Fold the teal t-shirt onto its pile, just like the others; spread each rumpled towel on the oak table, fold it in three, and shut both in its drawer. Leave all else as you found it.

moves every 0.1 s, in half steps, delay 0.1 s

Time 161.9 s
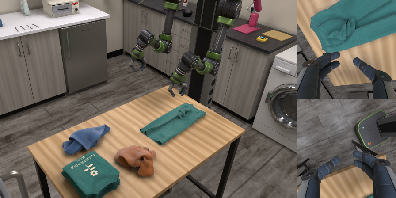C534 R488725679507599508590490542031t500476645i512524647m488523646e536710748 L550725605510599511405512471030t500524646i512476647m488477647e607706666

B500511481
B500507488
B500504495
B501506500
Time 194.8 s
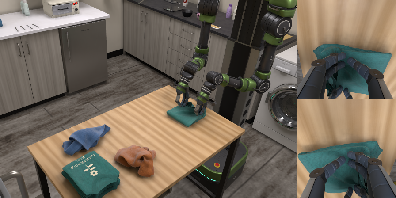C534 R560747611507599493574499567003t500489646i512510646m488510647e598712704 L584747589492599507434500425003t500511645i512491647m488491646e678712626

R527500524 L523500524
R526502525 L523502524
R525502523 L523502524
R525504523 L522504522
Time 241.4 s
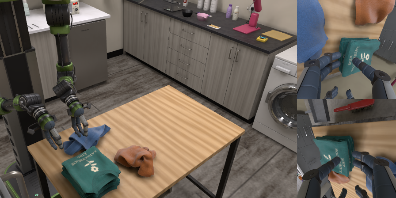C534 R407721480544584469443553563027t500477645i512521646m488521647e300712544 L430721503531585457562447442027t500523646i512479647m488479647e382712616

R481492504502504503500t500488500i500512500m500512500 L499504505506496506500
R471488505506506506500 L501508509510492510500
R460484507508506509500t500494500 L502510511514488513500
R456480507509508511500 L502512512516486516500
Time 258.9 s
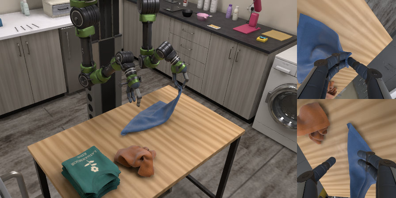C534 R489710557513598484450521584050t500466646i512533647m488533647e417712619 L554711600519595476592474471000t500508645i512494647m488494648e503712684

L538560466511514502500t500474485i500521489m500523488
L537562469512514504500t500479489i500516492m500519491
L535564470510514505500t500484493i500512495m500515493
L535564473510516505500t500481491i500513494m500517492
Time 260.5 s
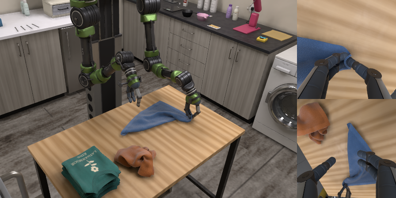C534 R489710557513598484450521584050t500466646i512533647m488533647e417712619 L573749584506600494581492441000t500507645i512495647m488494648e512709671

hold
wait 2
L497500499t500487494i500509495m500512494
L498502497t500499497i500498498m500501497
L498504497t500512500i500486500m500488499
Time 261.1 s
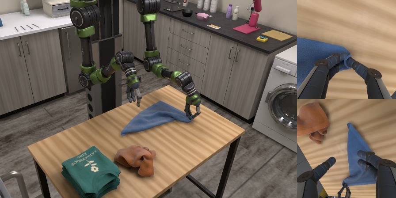C534 R489710557513598484450521584050t500466646i512533647m488533647e417712619 L573750584506600494580491441000t500507645i512495647m488493648e512709671

L498502497t500517500i500483500m500484499
Lt500518501i500483501m500482500
L497498499t500509501i500491500m500490500
L498494501m500496500
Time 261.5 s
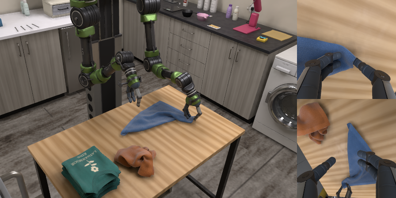C534 R489710557513598484450521584050t500466646i512533647m488533647e417712619 L573751583506600494580491441028t500524645i512478647m488478646e512709670

L499490503
L500484507500498500500
L503478512498494501500
L504472517498490501500
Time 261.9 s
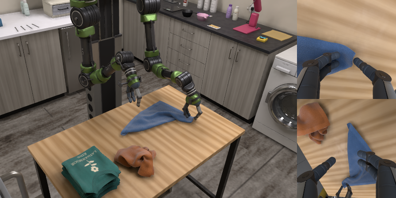C534 R489710557513598484450521584050t500466646i512533647m488533647e417712619 L573749583506600494581491441031t500525646i512477646m488476646e512709670

L504466521498486501500
L504462524498482501500
L504458528498482501500
L502456532499480503500
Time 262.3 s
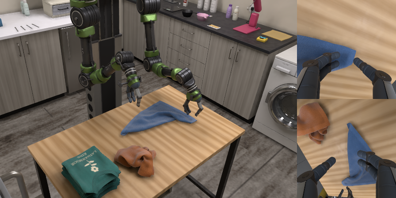C534 R489710557513598484450521584050t500466646i512533647m488533647e417712619 L574744586506600493585491448031t500525646i512477646m488476646e512709671

L501454535499480503500
L497456540501480502500
L495458544500480500500
L490462547498478501500
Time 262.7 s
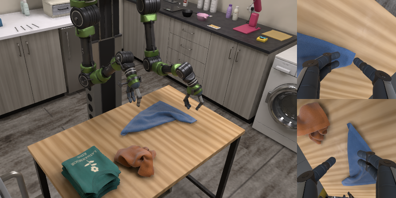C534 R489710557513598484450521584050t500466646i512533647m488533647e417712619 L574737592505600493590492457031t500525646i512477646m488476646e512710672

L487466549498474501500
L482470550498472501500
L479474552499470503500
L474478555499470503500
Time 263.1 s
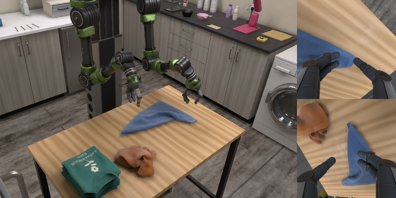C534 R489710557513598484450521584050t500466646i512533647m488533647e417712619 L572732599506600493595492470031t500525646i512477646m488476646e510711676

L470482557499470503500
L467484559498470501500
L465486561498470501500
L464488562499470503500
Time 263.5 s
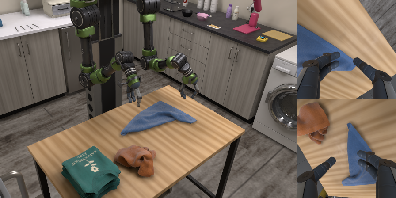C534 R489710557513598484450521584050t500466646i512533647m488533647e417712619 L568729608506600493599493487031t500525646i512477646m488476646e507712680

L461490561499472503500
L460494559499472503500
L463494557499474503500
L469496548499478503500
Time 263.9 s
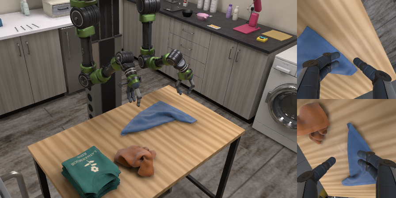C534 R489710557513598484450521584050t500466646i512533647m488533647e417712619 L562728617506600493600494502031t500525646i512477646m488476646e503712687

L474496538500484500500
L483498525500490500500
hold
hold
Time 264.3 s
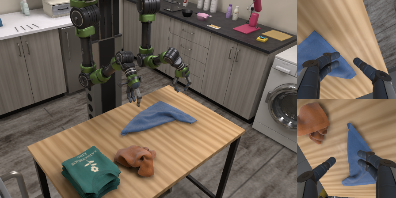C534 R489710557513598484450521584050t500466646i512533647m488533647e417712619 L558727623506600493599495511031t500525646i512477646m488476646e500712692

hold
hold
R508500505500498500500t500504500i500496500m500495500 L494498502t500499499
R520502509t500511500i500489500m500489500 L488500500498504501500t500495499i500502500m500503500
R536506512503494501500t500505499i500496499m500496499 L481500503498506501500t500499500i500499500m500500501
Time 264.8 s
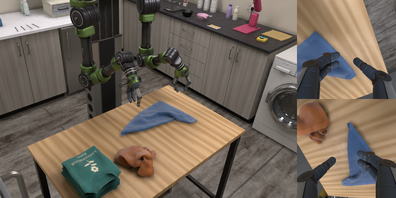C534 R489710557513598484450521584047t500467646i512532647m488532647e417712618 L557727624506600493599495512030t500524645i512477646m488476646e500712692

R550508515504492502500t500502500i500498500m500497500 L473502503498508501500t500496499i500503499m500503499
R565512520504490502500t500501500i500499500m500498500 L467504505497510502500t500501500i500501500m500501500
R576514522505488504500t500508498i500494499m500493499 L464506504497512502500i500501500m500501499
R585516524507488503500t500503500i500497500m500497500 L462508503497514502500t500502501
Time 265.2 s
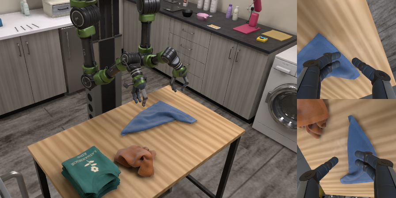C534 R498711559512598486446518582037t500473645i512527646m488526647e421712616 L553728624505600492600496507026t500522645i512478646m488479646e498712695

R588516526507486503500i500499500 L460510504497516502500m500499500
R588518526507486503500t500505499i500496499m500495499 L460510504497516502500
R589518528506486501500t500501500i500498500m500499500 L460512504495516503500
R588520526506486501500t500505499i500497500m500496499 L463512505495516503500
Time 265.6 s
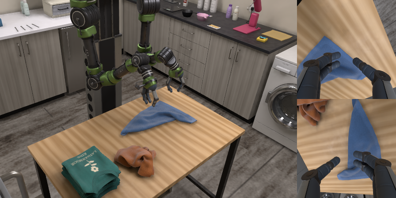C534 R511714563511599490440514579027t500478645i512523646m488522646e430711612 L547730624503599490600497499028t500523646i512478646m488478646e496712700

R588520526506486501500t500498501i500500501m500501501 L463514505495516503500
R586522526507486503500 L464514504495516503500
R584522527507486503500 L466516503497516502500
R581524526507486503500m500501500 L468516502497516502500
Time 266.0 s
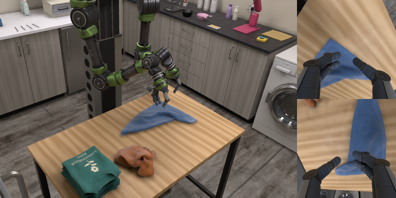C534 R526718567510599494434511574027t500478645i512522646m488522647e439710610 L542732625500599487600498490028t500523646i512478646m488478646e494711706

R581526526507486503500 L469516501497516502500
R578528526507486503500 L472516501495514503500
R576530525506486501500 L472518501495514503500
R573532524506486501500 L474520500495516503500
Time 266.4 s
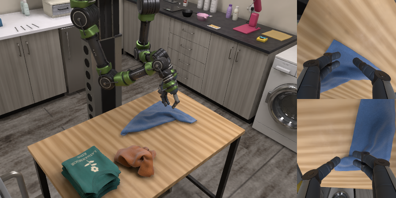C534 R539722571508600499428507569028t500477645i512522647m488522647e447707608 L537735625498599485598499482028t500523646i512478646m488478646e493710711

R571534525506486501500 L477520501496516500500
R567536523506486501500 L478520500496516500500
R566538524506486501500 L480520499497514502500
R561542525504488502500 L482520498497512502500
